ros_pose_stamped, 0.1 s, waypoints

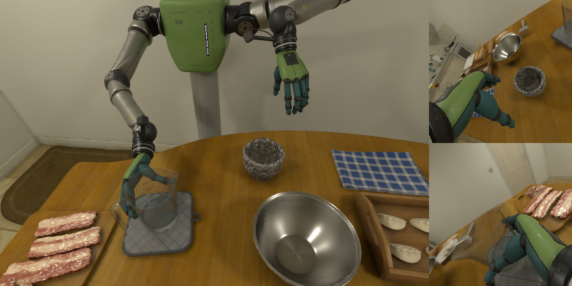R 802 68 102, 52 77 -37, 83 -56 1, 96, tips 15 -27 112, 21 110 123, 3 103 125, -13 99 121, -27 98 106. L 476 382 219, 1 0 -100, -92 -39 -1, 96, tips 15 9 124, 21 -103 125, 4 -102 125, -13 -103 122, -27 -101 104. Camera 1100 329 587, -73 -20 -66, -21 98 -7
right_pose: {position: {x: 0.8016, y: 0.0684, z: 0.1023}, orientation: {x: -0.732, y: -0.390, z: -0.495, w: 0.260}}
right_gripper: {position: 0.0960}
right_thumb: {thumb_x: 0.0154, thumb_y: -0.0267, thumb_z: 0.1121}
right_index: {index_x: 0.0208, index_y: 0.1099, index_z: 0.1225}
right_middle: {middle_x: 0.0032, middle_y: 0.1027, middle_z: 0.1251}
right_ring: {ring_x: -0.0128, ring_y: 0.0993, ring_z: 0.1212}
right_little: {little_x: -0.0274, little_y: 0.0976, little_z: 0.1058}
left_pose: {position: {x: 0.4759, y: 0.3819, z: 0.2192}, orientation: {x: -0.833, y: 0.554, z: -0.002, w: 0.004}}
left_gripper: {position: 0.0960}
left_thumb: {thumb_x: 0.0147, thumb_y: 0.0091, thumb_z: 0.1239}
left_index: {index_x: 0.0211, index_y: -0.1026, index_z: 0.1253}
left_middle: {middle_x: 0.0036, middle_y: -0.1025, middle_z: 0.1253}
left_ring: {ring_x: -0.0129, ring_y: -0.1034, ring_z: 0.1217}
left_little: {little_x: -0.0273, little_y: -0.1006, little_z: 0.1043}

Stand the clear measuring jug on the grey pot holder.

right_pose: {position: {x: 0.8010, y: 0.0678, z: 0.0968}, orientation: {x: -0.728, y: -0.397, z: -0.496, w: 0.257}}
right_thumb: {thumb_x: 0.0190, thumb_y: 0.0130, thumb_z: 0.1253}
right_index: {index_x: 0.0212, index_y: 0.0907, index_z: 0.1284}
right_middle: {middle_x: 0.0031, middle_y: 0.0883, middle_z: 0.1252}
right_ring: {ring_x: -0.0117, ring_y: 0.0932, ring_z: 0.1225}
right_little: {little_x: -0.0274, little_y: 0.0976, little_z: 0.1060}
left_pose: {position: {x: 0.4765, y: 0.3818, z: 0.2192}, orientation: {x: -0.832, y: 0.554, z: 0.000, w: 0.000}}
left_thumb: {thumb_x: 0.0148, thumb_y: 0.0084, thumb_z: 0.1244}
left_index: {index_x: 0.0210, index_y: -0.1028, index_z: 0.1253}
left_middle: {middle_x: 0.0036, middle_y: -0.1033, middle_z: 0.1253}
left_ring: {ring_x: -0.0129, ring_y: -0.1036, ring_z: 0.1217}
left_little: {little_x: -0.0276, little_y: -0.1023, little_z: 0.1033}
